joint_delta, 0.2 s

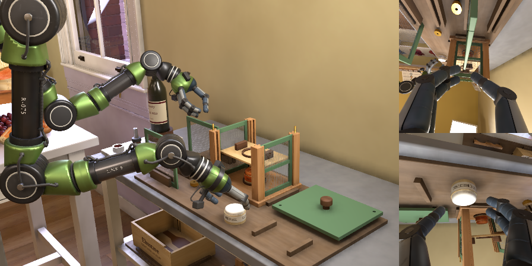R joints 28 -18 120 -8 -49 -119, 465 -372 77, 59 19 -79, -30 95 0, 76, tips 0 -47 146, 12 46 146, -12 46 146. L joints -8 17 98 31 -62 -151, 630 -12 210, 3 -77 -64, 100 5 0, 18, tips 0 18 145, 12 -17 146, -12 -17 147. Torso joints 709. Base. Camera -236 -1290 688, 52 78 -34, 82 -57 -6

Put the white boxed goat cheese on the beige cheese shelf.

R497505490495505506494t500502500i500498500m500498500 L500500500500500500499i500500500m500500500 B500500500
